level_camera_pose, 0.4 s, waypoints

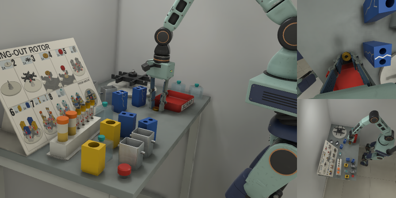R 74 444 1206, 0 100 0, -84 0 54, 33. Base. Camera 468, 3 33 94, 100 -9 0
R518611551500600500416500554033 B500500500

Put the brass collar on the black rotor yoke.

R514584561500600500418500558028
